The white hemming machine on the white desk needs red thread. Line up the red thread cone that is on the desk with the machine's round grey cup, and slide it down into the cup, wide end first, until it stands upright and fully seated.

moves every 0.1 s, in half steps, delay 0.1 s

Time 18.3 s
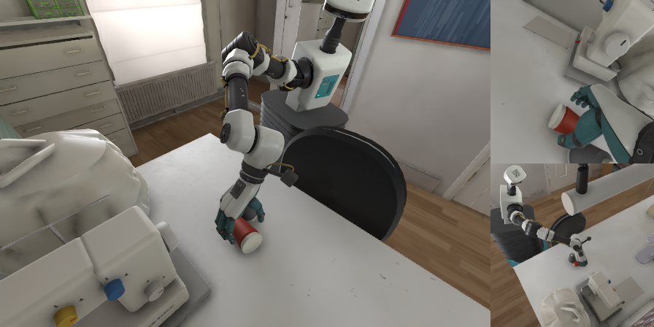C540 R499623330520598495418514445075t515502624i521592626m504592626r487591622l473591608e498542420

R493546518t500507500i500497500m500498500
R497532513t500498500i500499500
R499520510
hold
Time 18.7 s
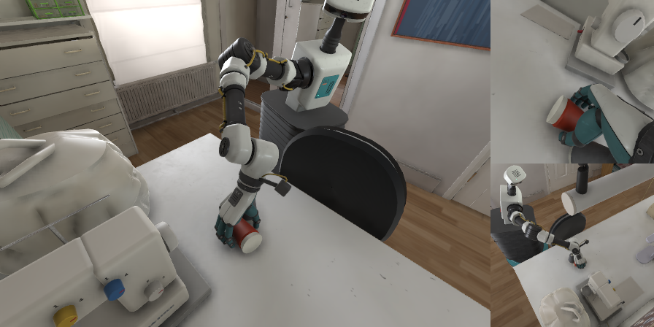C540 R498632332520598495418514444068t515506625i521589626m504590625r487590622l474588609e495546420

hold
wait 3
Rt500504500i500497500m500495500r500495500l499497500
Rl499497500
Rt500504500i500497500m500495500r500495500l499499500
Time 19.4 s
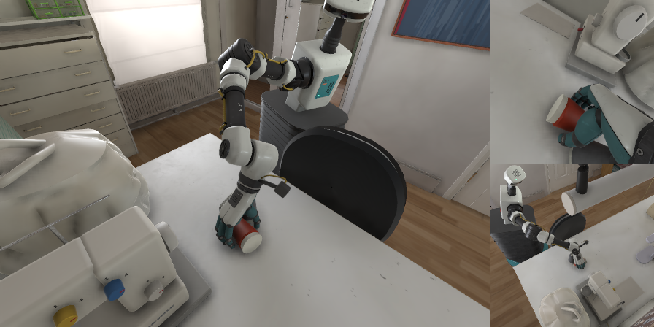C540 R498633332520598495418514444067t515506624i521588626m504587625r487588622l473585610e495547420

Rt500504500i500496500m500495500r500495500l499502499
Rt500504500m500495500r500495500l499503498
Rt500504500i500496500m500495500r500495500l499507498
Rt500504500i500496500m500495500r500495500l499508498
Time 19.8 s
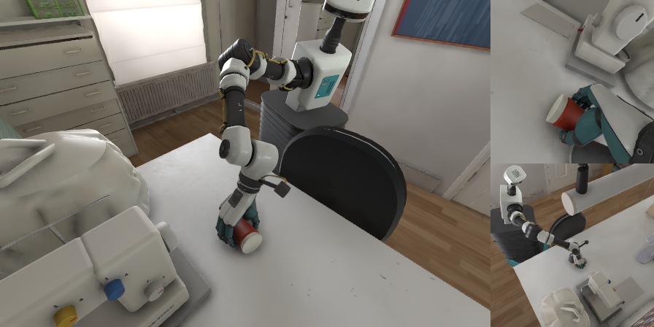C540 R498633332520598495418514444057t515510624i521584626m504581626r487582622l473582611e495547420

Rt500504500i500495500m500495500r500495500
Rt500504500i500496500m500495500r500495500
Rt500499500i500495500m500499500r500495500
Rt500501500i500499500m500499500r500496500
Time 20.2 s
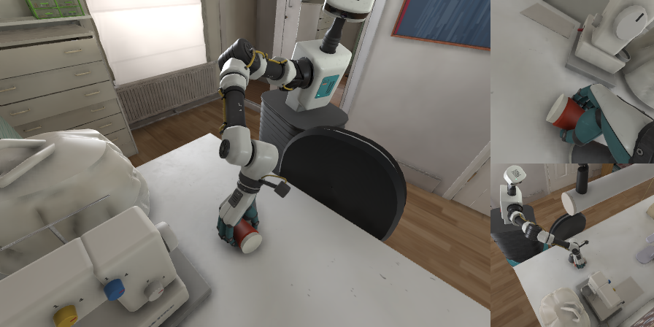C540 R498633332520598495418514444051t515513625i521579626m504577626r487576622l472590609e495547420

Rt501513499i500494499m500496499
Rt502527495i499489498m500493498l500499500
Rt503534492i499484497m500491497r500496499
hold
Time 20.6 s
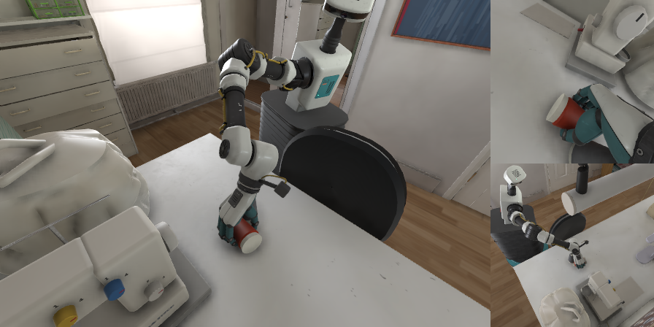C540 R498633332520598495418514444047t516515624i521578625m504576626r487574622l472589609e495547420

Rt501532492i500481496m501488497r501495499l500498501
hold
Rt500531492
Rl500501500
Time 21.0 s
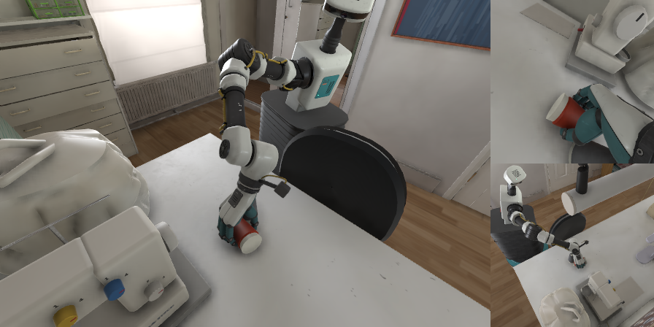C540 R498633332520598495418514444046t516516624i521578625m504576625r488574622l472587610e495547420

hold
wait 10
R497488497499506502500
R491480489499512502500t499532492
R483474470500524503500
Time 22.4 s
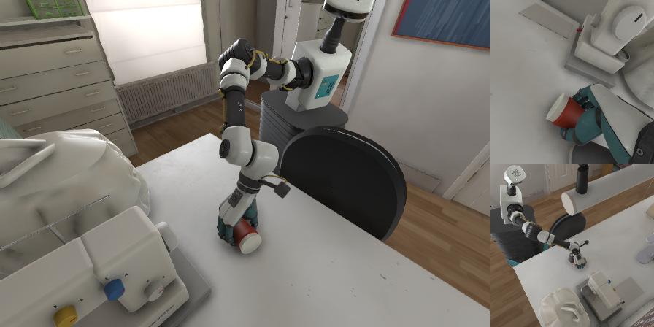C540 R497632331520598494417513446046t516516624i521578625m504576625r488574622l472588610e495546420

R479474453500532503500
R481486439500538506500
R485500440500536506500
R494512455499530504500
